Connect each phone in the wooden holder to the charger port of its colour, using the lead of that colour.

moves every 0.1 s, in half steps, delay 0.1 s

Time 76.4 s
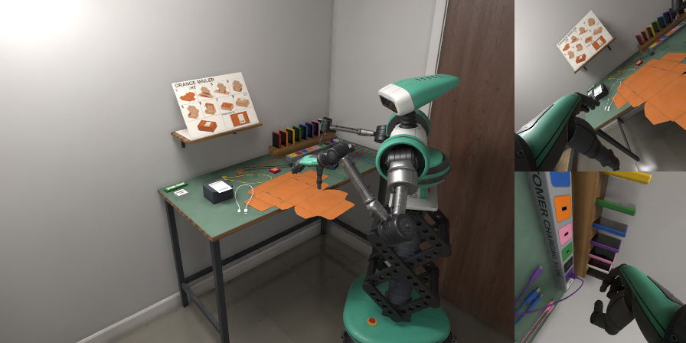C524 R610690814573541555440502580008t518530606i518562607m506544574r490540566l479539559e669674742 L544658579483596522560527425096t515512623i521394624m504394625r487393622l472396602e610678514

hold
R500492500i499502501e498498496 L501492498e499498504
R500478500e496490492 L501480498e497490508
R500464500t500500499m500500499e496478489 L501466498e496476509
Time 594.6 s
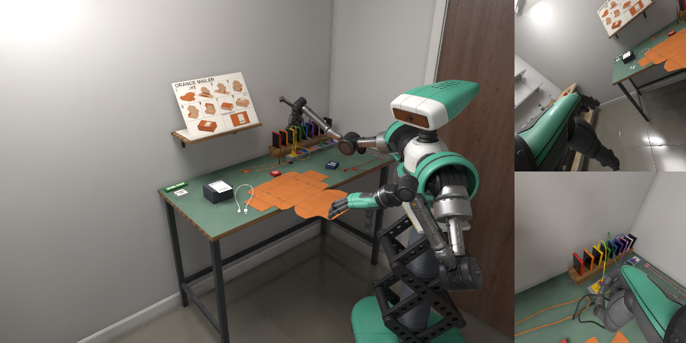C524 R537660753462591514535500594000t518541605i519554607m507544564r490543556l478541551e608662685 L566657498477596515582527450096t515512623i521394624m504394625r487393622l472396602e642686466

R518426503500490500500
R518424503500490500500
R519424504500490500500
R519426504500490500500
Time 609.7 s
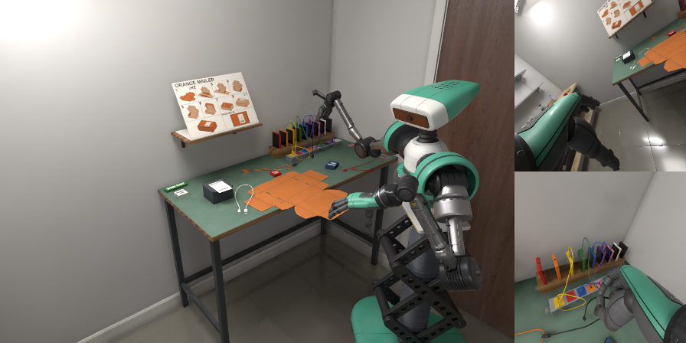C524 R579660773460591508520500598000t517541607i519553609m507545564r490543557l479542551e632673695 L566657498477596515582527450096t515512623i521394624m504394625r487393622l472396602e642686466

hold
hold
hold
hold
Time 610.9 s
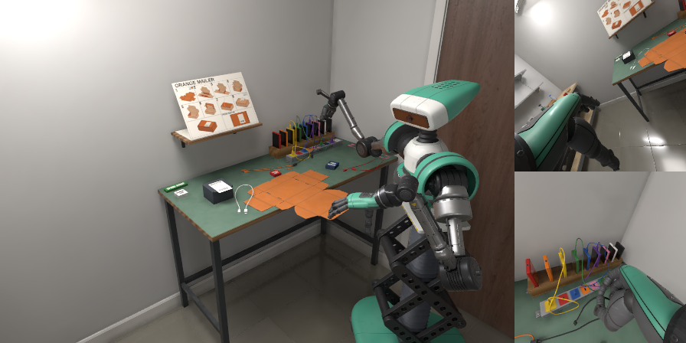C524 R589661780460591508520500598000t517541607i519553609m507545564r490543557l479542551e636673696 L566657498477596515582527450096t515512623i521394624m504394625r487393622l472396602e642686466

R565504544t502506496i501494496r500500499
R565504547500500497500t502507496i501493496m500500499
R565506547t502508495i501492495
R565508544t502509494i502491494
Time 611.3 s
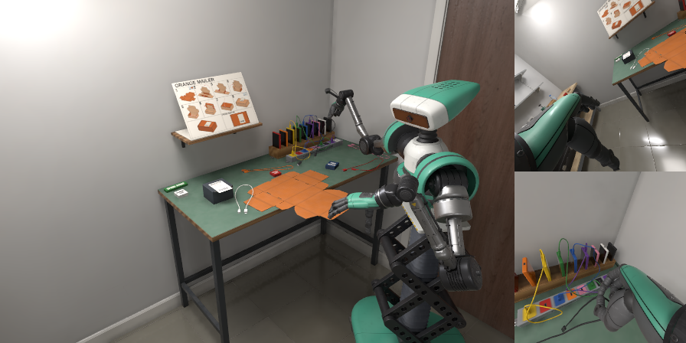C524 R602662790461592507519500598000t517541607i519553608m507545563r490543556l479542551e640670699 L566657498477596515582527450096t515512623i521394624m504394625r487393622l472396602e642686466

R561514538500500500500t502510494
R557524530
R553540522
R550554517
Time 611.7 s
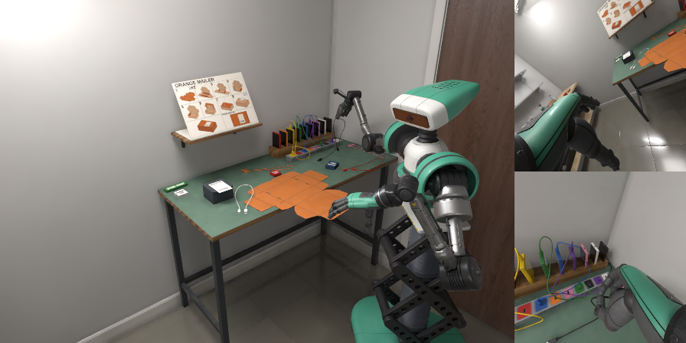C524 R615668797461592507519501598000t517541607i519553608m507545563r490543556l479542551e643670700 L566657498477596515582527450096t515512623i521394624m504394625r487393622l472396602e642686466

R546560512
R546562505
R547562500501504498500e516538482
R549560494500506500500
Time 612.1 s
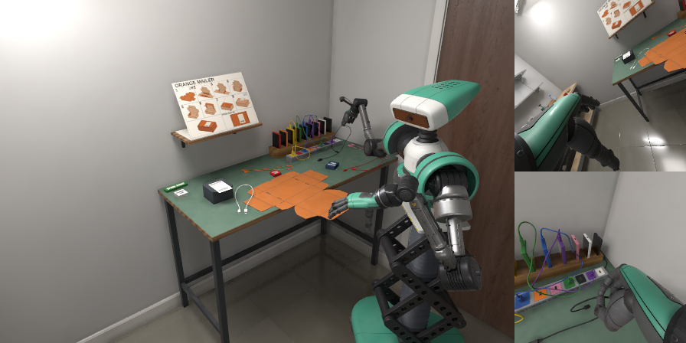C524 R625681798461592508520500598000t517541607i519553608m507545563r490543556l479542551e646677696 L566657498477596515582527450096t515512623i521394624m504394625r487393622l472396602e642686466

R550558490500506500500t502509495i502492495
R551558488500506500500t502506497i501494497
R550558487500508500500t501505497i500495497
R550560487500508500500
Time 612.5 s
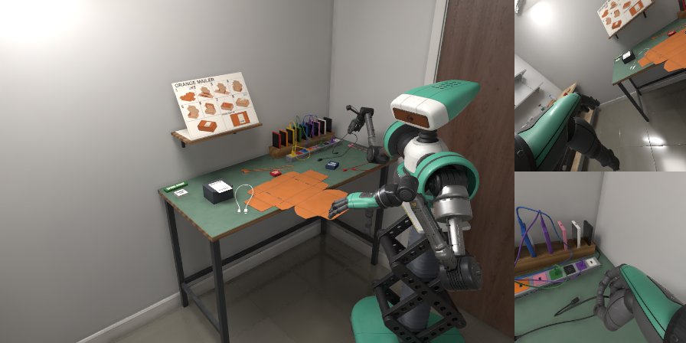C524 R636693796461592510525500597000t517541607i519553609m507545563r490543556l479542551e648685691 L566657498477596515582527450096t515512623i521394624m504394625r487393622l472396602e642686466

R550560487501508498500m500500501
R551558486501508498500
R550558487500508500500
R551558488500508500500
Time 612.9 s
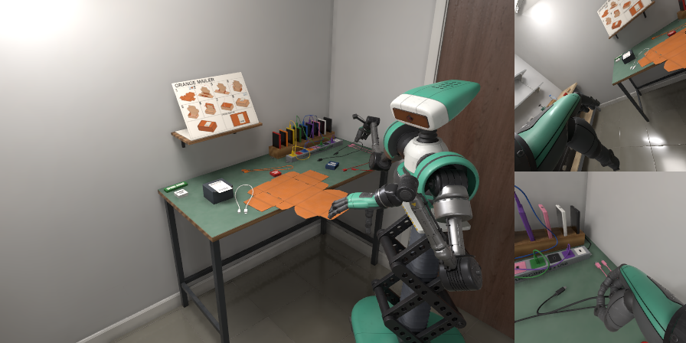C524 R646706794461591512530500595000t517541607i519553609m507545563r490543556l479542551e650692686 L566657498477596515582527450096t515512623i521394624m504394625r487393622l472396602e642686466

R550560487500508500500
R548558486500508500500
R546556489
R539552492498504499500
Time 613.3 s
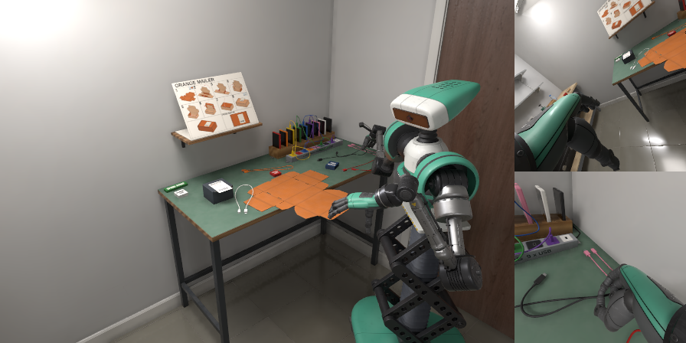C524 R657718791462591514535500594000t516541607i519553609m507545563r490543556l479542551e652697681 L566657498477596515582527450096t515512623i521394624m504394625r487393622l472396602e642686466

R529546494t502506497
R518534496t502505497
R511520498
R506508499
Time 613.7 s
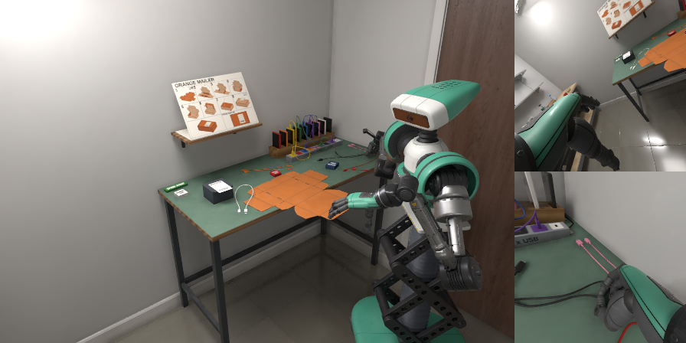C524 R661725790462592514536500593000t517541607i519553609m507545563r490543556l479542551e654698679 L566657498477596515582527450096t515512623i521394624m504394625r487393622l472396602e642686466

hold
R500500500
R500500500
hold
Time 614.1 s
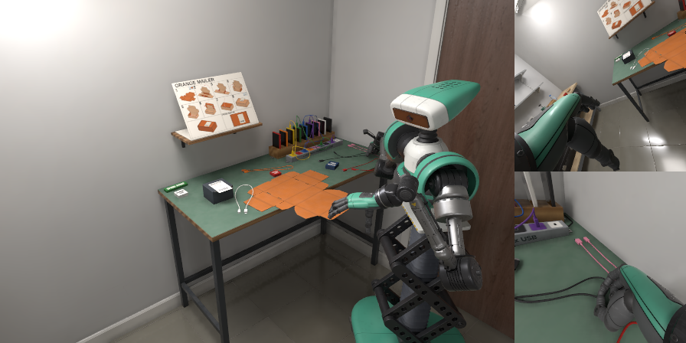C524 R662726790462592514536500593000t517541607i519553609m507545563r490543556l479542551e654698679 L566657498477596515582527450096t515512623i521394624m504394625r487393622l472396602e642686466

hold
hold
hold
hold
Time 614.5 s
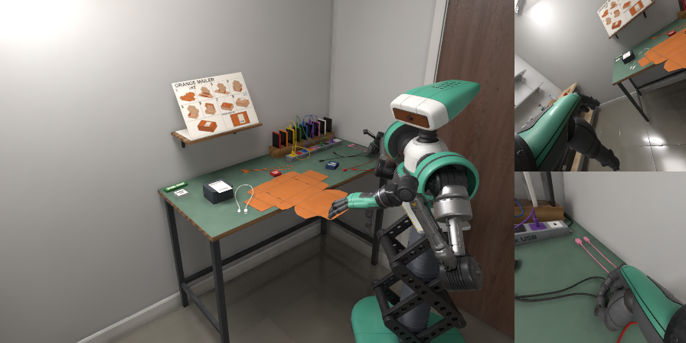C524 R662726790462592514536500593000t517541607i519553609m507545563r490543556l479542551e654698679 L566657498477596515582527450096t515512623i521394624m504394625r487393622l472396602e642686466

hold
hold
hold
hold
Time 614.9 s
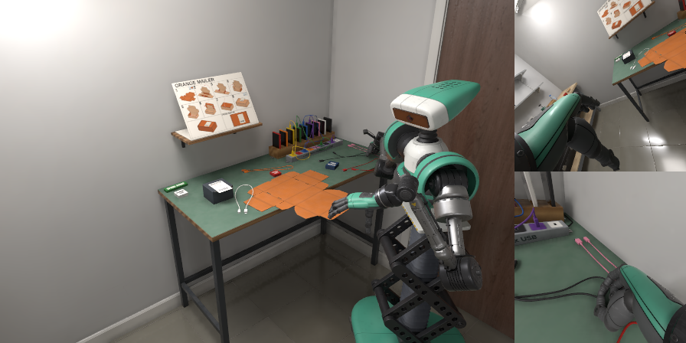C524 R662726790462592514536500593000t517541607i519553609m507545563r490543556l479542551e654698679 L566657498477596515582527450096t515512623i521394624m504394625r487393622l472396602e642686466

hold
hold
hold
hold
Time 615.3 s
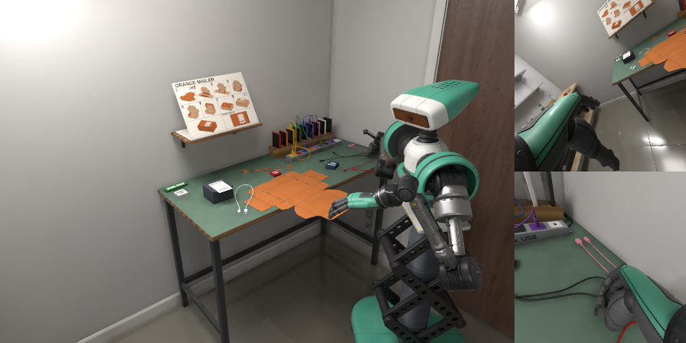C524 R662726790462592514536500593000t517541607i519553609m507545563r490543556l479542551e654698679 L566657498477596515582527450096t515512623i521394624m504394625r487393622l472396602e642686466

hold
hold
hold
Ri501496497r500500501
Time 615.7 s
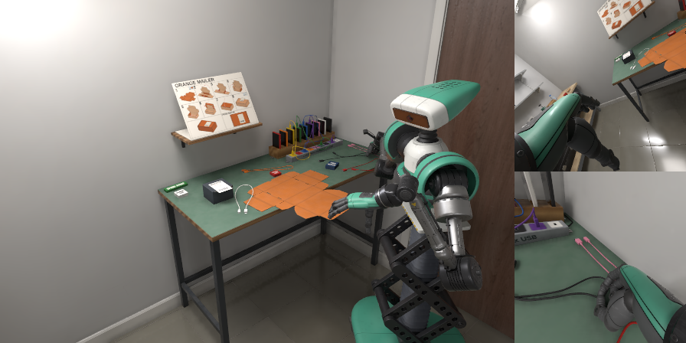C524 R662726790462592514536500593000t517541607i519553609m507545563r490543556l479542551e654698679 L566657498477596515582527450096t515512623i521394624m504394625r487393622l472396602e642686466

Rt501497500i500503499m500499503r500498502l501499502
Rt499485502i498516500m500500504r500499503l501498505
Rt499479500i497523499m500497507r500498505l500498505
Rt498479501i498520500m500499508
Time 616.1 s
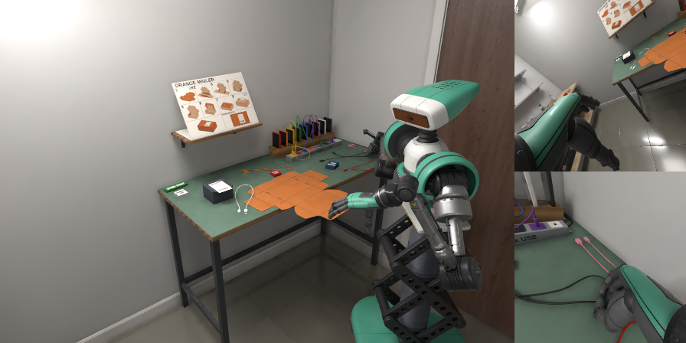C524 R662726790462592514536500593011t516529608i517566608m507544568r490542560l479540555e654698679 L566657498477596515582527450096t515512623i521394624m504394625r487393622l472396602e642686466

Ri499511499
Rt500494500r500500502l500500502
Rt500498499r500500502
hold
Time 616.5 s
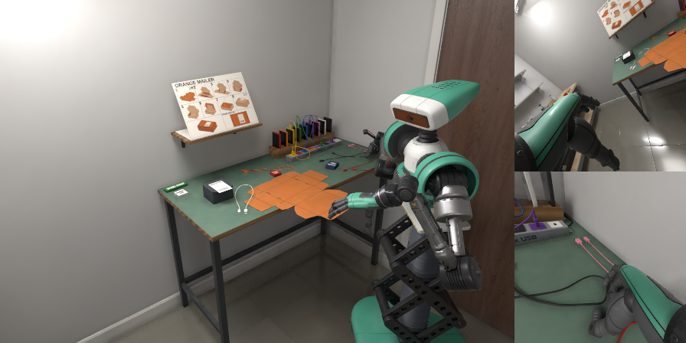C524 R662726790462592514536500593028t515517607i516577607m507543574r490541563l478540558e654698679 L566657498477596515582527450096t515512623i521394624m504394625r487393622l472396602e642686466

Rt501500499r500500502l500500502
Rr500500502
R500498500
R500494500
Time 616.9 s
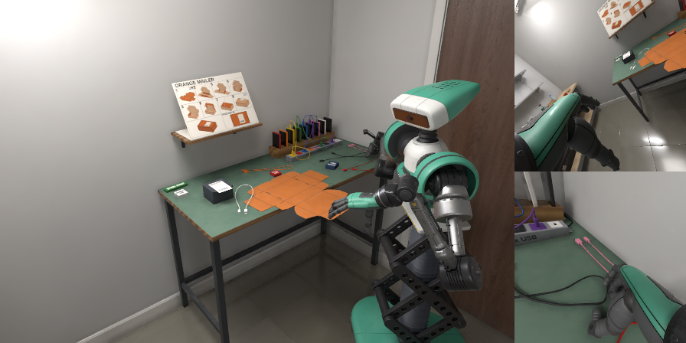C524 R662726790462592514536500593028t516517607i516577607m507543574r490541565l478540559e654698679 L566657498477596515582527450096t515512623i521394624m504394625r487393622l472396602e642686466

R500476500l501499500
R498456499
R494442498502506501500
R485440494500514500500t500503500i500497500
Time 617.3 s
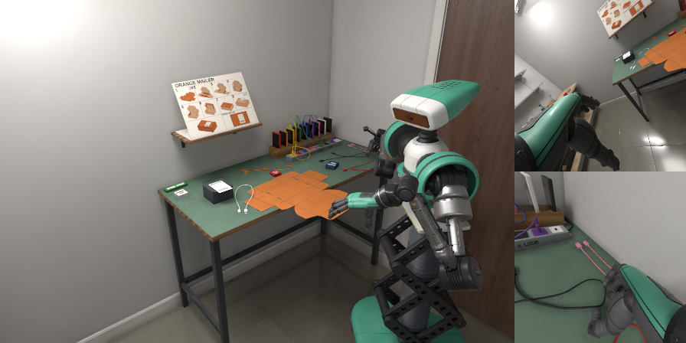C524 R661718790463591515537500593028t516517607i516577607m507543574r490541565l479539560e653697680 L566657498477596515582527450096t515512623i521394624m504394625r487393622l472396602e642686466

R464448485500530500500t500505500i500491501
R444456478500544500500i501490501
R432464474500552500500t501504500i501495500
R428464473500556500500i501497500
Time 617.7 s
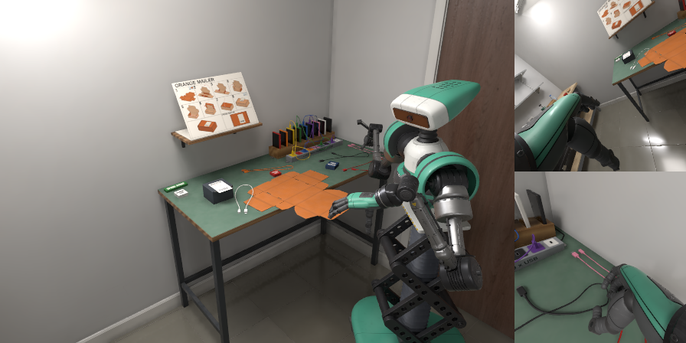C524 R651708786468591525562500579019t516522607i517568608m507543574r490541565l479539560e643699677 L566657498477596515582527450096t515512623i521394624m504394625r487393622l472396602e642686466

R425466473500558500500
R425466473497558500500t500501500e442482497
R425466473497558500500t500503500e446474505
R431468475500554500500t500501499i500498499
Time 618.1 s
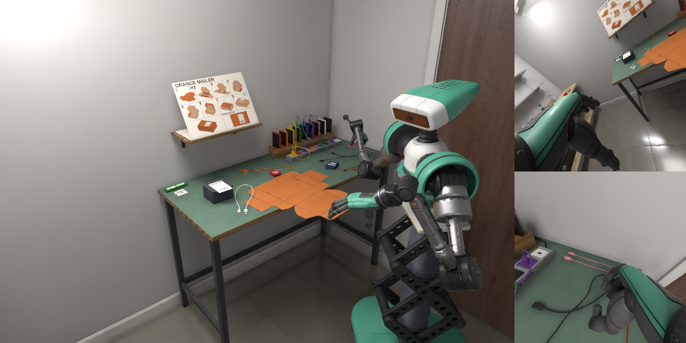C524 R636701781481591536589500547016t517524607i518567608m507543574r490541565l479539560e631695675 L566657498477596515582527450096t515512623i521394624m504394625r487393622l472396602e642686466

R444474481501544498500t500504499i500495498m500500498r500500498l500501498
R462482487500530500500t500501500i500499500m500500501r500500501l500501500
R482492494498514499500t500503499i500498499m500500499r499500500l500500499
Rt500500501i499503501m500500502r500500502l500500501
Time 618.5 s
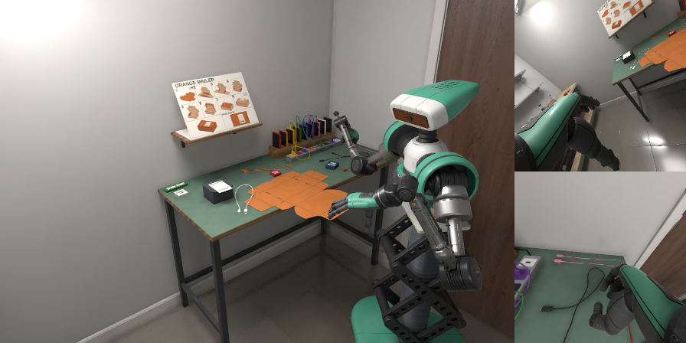C524 R628697778490591540597499525012t517527606i518565607m507543574r490541565l479539559e624691677 L566657498477596515582527450096t515512623i521394624m504394625r487393622l472396602e642686466

R500500500500500500500
Rt500499501l500500501
Ri500501500
hold
hold
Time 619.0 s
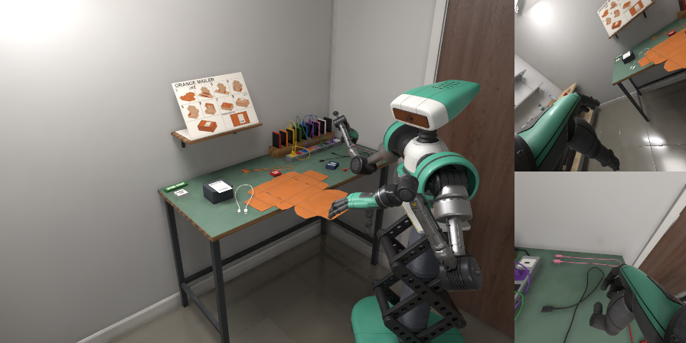C524 R628697778490591540597499525013t517527607i517567608m507543575r490541566l479539560e624691677 L566657498477596515582527450096t515512623i521394624m504394625r487393622l472396602e642686466

hold
R500502500
hold
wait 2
B503495500
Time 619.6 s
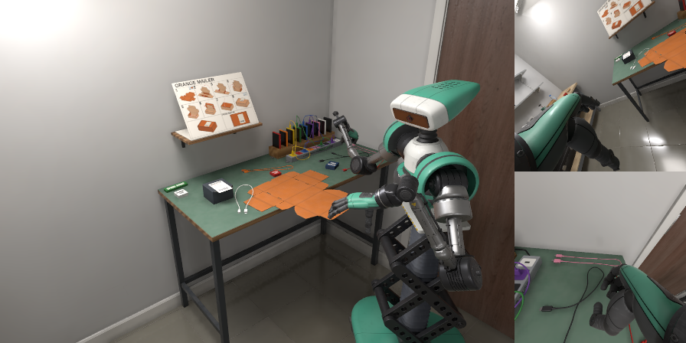C524 R628697778490591540597499525013t517527607i517567608m507543575r490541566l479539560e624691677 L566657498477596515582527450096t515512623i521394624m504394625r487393622l472396602e642686466

B512485499
B521474498
B526469497
B524471497
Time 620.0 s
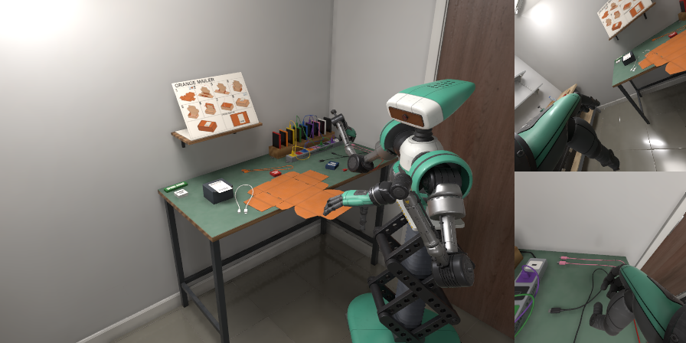C524 R622697787490591540597500524013t517527607i517567608m507543575r490541566l479539560e618691686 L559657507477596515582528449096t515512623i521394624m504394625r487393622l472396602e634686476

B516481498
hold
hold
hold
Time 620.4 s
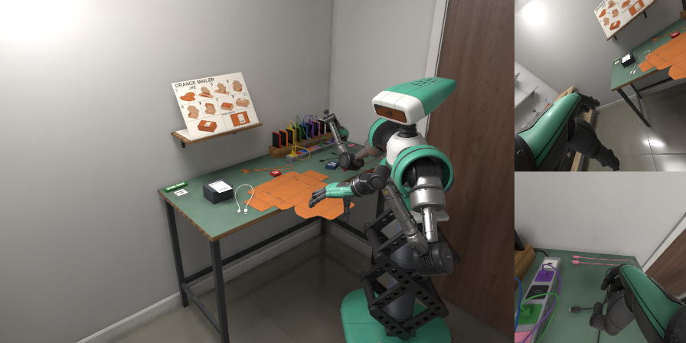C524 R619698793491591540597499524013t517527607i517567608m507543575r490541566l479539560e614691692 L555657513477596515582527449096t515512623i521394624m504394625r487393622l472396602e630686481

hold
hold
hold
hold
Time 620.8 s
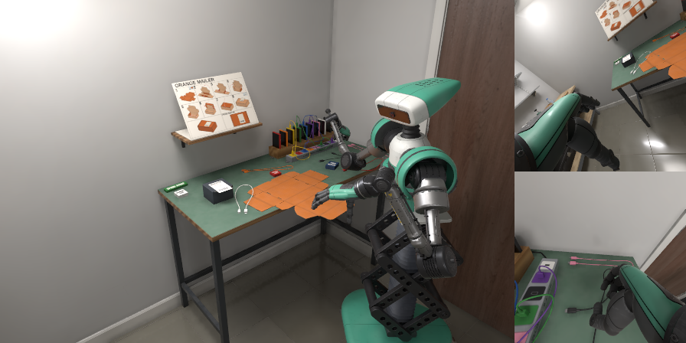C524 R619698793491591540597499524013t517527607i517567608m507543575r490541566l479539560e615691691 L555657513477596515582527449096t515512623i521394624m504394625r487393622l472396602e630686481

hold
hold
hold
R496520505
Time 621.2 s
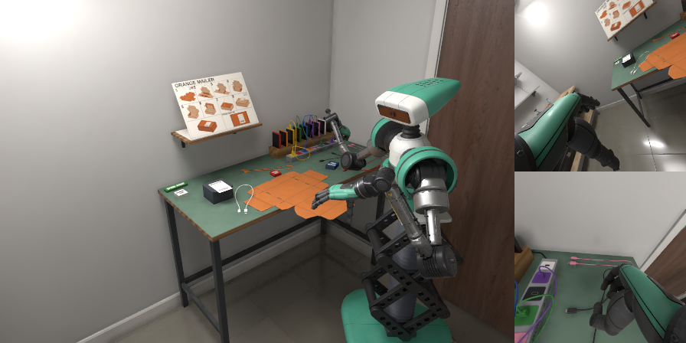C524 R619697792491591540597499524013t517527607i517567608m507543575r490541566l479539560e615691691 L555657513477596515581527449096t515512623i521394624m504394625r487393622l472396602e630686481

R493542510
R492560511
R490568513
R488570513
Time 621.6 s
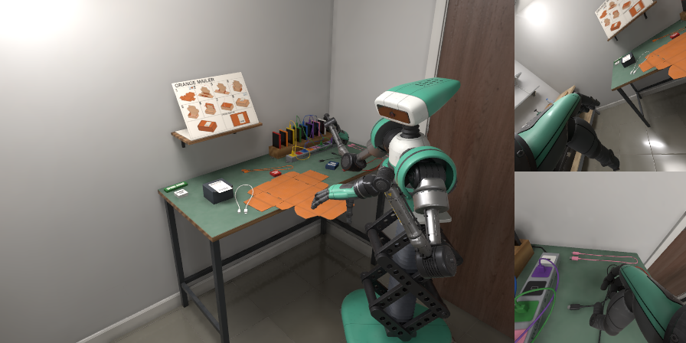C524 R618709795491591540597499524013t517527607i517567608m507543575r490541566l479539560e615692690 L555657513477596515581527449096t515512623i521394624m504394625r487393622l472396602e630686481

R489564512499500502500
R493548510
R495530506
R499512502
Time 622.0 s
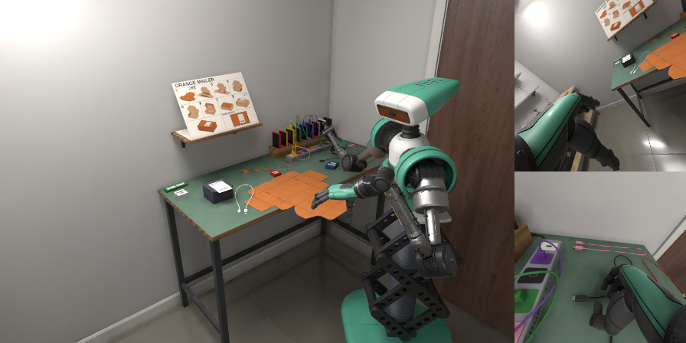C524 R616719797490591539597500524013t517527607i517567608m507543575r490541566l479539560e616693690 L555657513477596515581527449096t515512623i521394624m504394625r487393622l472396602e630686481

hold
R500500500
hold
hold
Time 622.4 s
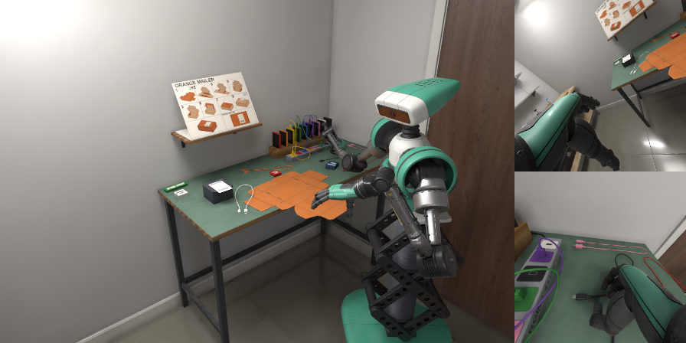C524 R616720797490591539597500524013t517527607i517567608m507543575r490541566l479539560e616693690 L555657513477596515581527449096t515512623i521394624m504394625r487393622l472396602e630686481

hold
hold
R500496500
hold
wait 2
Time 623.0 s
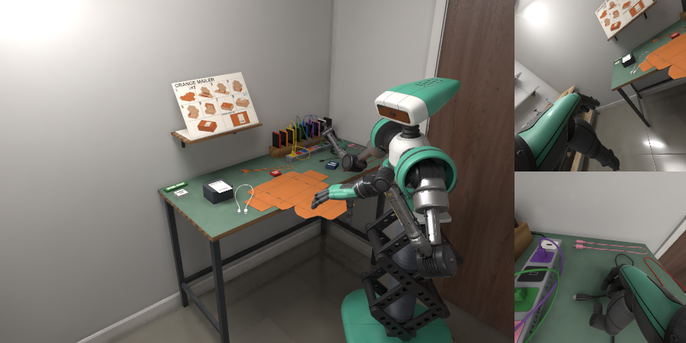C524 R616720797490591540597500524013t517527607i517567608m507543575r490541566l479539560e616693690 L555657513477596515581527449096t515512623i521394624m504394625r487393622l472396602e630686481

R501500506500492500500
R499502512500484500500
R498502516500478500500
R497504518500476500500
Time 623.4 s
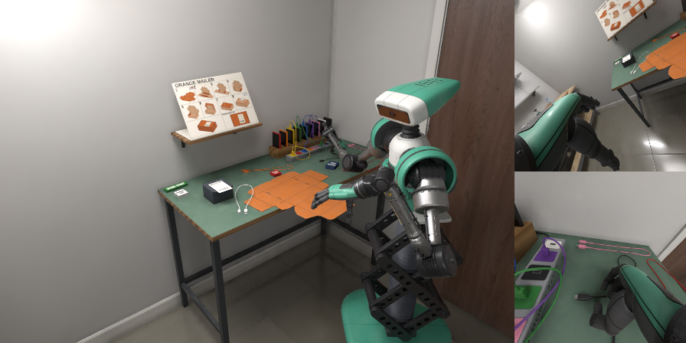C524 R615720799487591538595500531013t517527607i517567608m507543575r490541566l479539560e617693690 L555657513477596515581527449096t515512623i521394624m504394625r487393622l472396602e630686481

R497504518501474498500
R497504518501474498500
R497502518500476500500
R497504518500476500500
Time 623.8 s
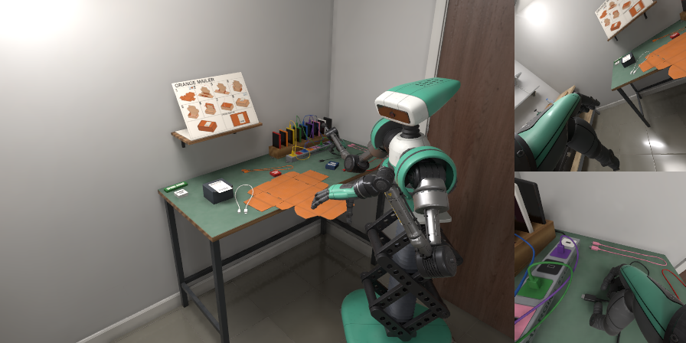C524 R614721802481591536588499548013t517527607i517567608m507543575r490541566l479539560e620694691 L555657513477596515581527449096t515512623i521394624m504394625r487393622l472396602e630686481

R498512516500480500500
R499520512500486500500
R498524506500492500500
R499526502
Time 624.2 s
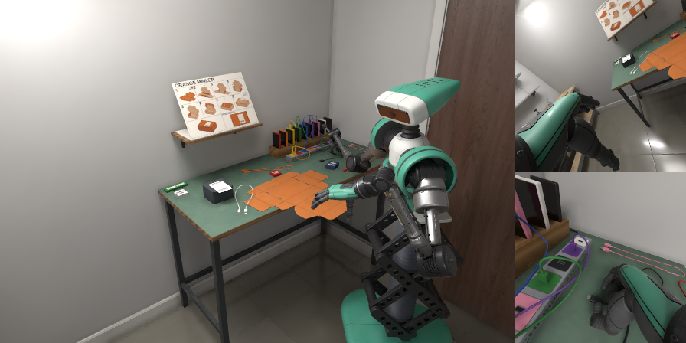C524 R614724805477592533581499559013t517527607i517567608m507543575r490541566l479539560e622695692 L555657513477596515581527449096t515512623i521394624m504394625r487393622l472396602e630686481

R500524500
R501516498
hold
R500506500
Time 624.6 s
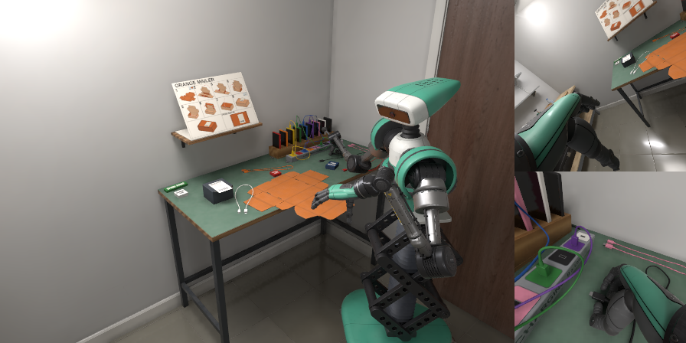C524 R614727805477592533580499560013t518527606i517567608m507543575r490541566l479539560e623695691 L555657513477596515581527449096t515512623i521394624m504394625r487393622l472396602e630686481

Rt499500500
hold
Rt499502500i500498500
R500506500i500498499m500500499r500500499
Rt500505499i501495499m500500497r500500497l500500498
Rt500508498i501494498l501500497
Rm500500497r500500497
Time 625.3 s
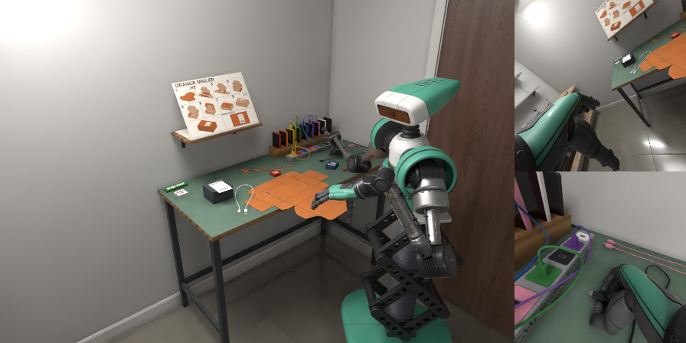C524 R613728805476592533580499560010t518528606i518564607m507543573r491541565l479539559e623695691 L555657513477596515582527449096t515512623i521394624m504394625r487393622l472396602e630686481

Rt499499500i499502501m499500500r499500500l501500500
Ri499504502m499500502r499500502l500500502
Rt499495502m500500502
R500500500t499496502i499504502m500500502r500500502
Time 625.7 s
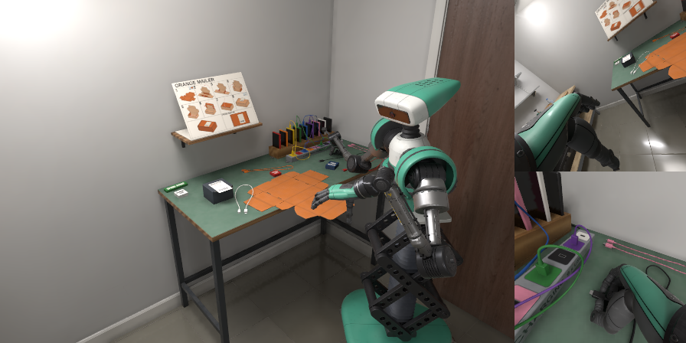C524 R614728805477592533580499559007t518531605i518562606m506543573r490540565l479539558e623695691 L555657513477596515581527449096t515512623i521394624m504394625r487393622l472396602e630686481

Rl500500501
Rt499497502i499503502
hold
hold
R500506500t500498501i500500501
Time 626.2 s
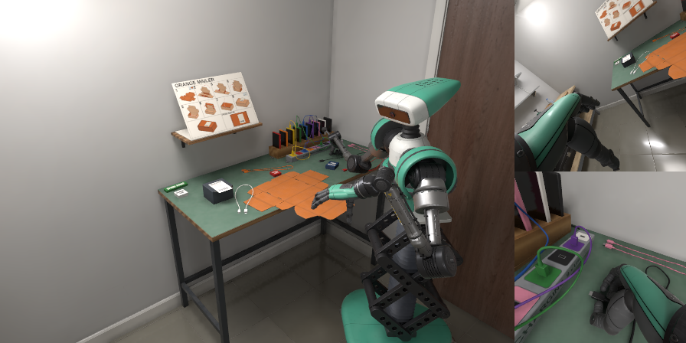C524 R614727805477592533580499559011t517528606i517565608m506543574r490540566l479539560e623695691 L555657513477596515581527449096t515512623i521394624m504394625r487393622l472396602e630686481

Rt500504500i500495500
R500508500i501495500
Ri501494500
Rt500504500i501494500
Ri501494500
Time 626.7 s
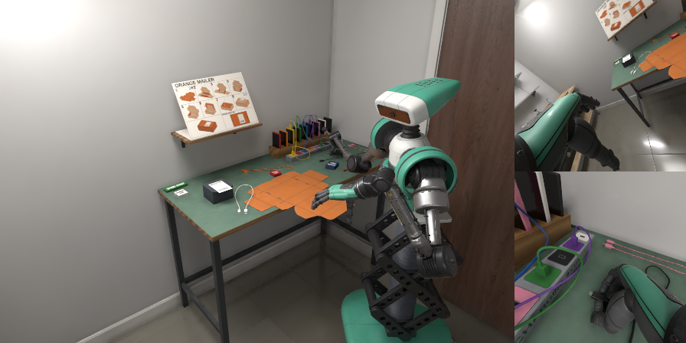C524 R614727805477592533580499559005t518531606i518560608m506543574r490540566l479539560e623695691 L555657513477596515581527449096t515512623i521394624m504394625r487393622l472396602e630686481

Ri500494500
Rt500499499i500499499
Rt500502498i500497497m500500499r500500499l500500499
R498504499t501505497i501495496m500500497r500500497l500500497
